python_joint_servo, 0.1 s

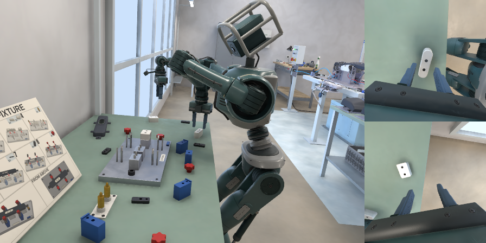R joints 114 67 -110 88 -81 92 -1, 469 -427 139, 0 0 -100, 35 -94 0, 58. L joints 112 -17 -105 105 107 -65 7, 220 -138 59, 0 0 -100, -95 31 0, 45. Torso joints 358. Base. Camera 259 1290 482, 3 -96 -28, -100 -5 7
right.servo_j([1.982, 1.168, -1.923, 1.529, -1.415, 1.609, -0.023])
right.gripper.move(0.058)
left.servo_j([1.957, -0.301, -1.825, 1.825, 1.867, -1.135, 0.122])
left.gripper.move(0.045)
torso.move(0.358)
base.move(0.000, 0.000, 0.000)

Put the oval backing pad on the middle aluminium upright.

right.servo_j([1.982, 1.167, -1.923, 1.528, -1.415, 1.608, -0.023])
left.servo_j([1.932, -0.315, -1.859, 1.821, 1.838, -1.111, 0.132])
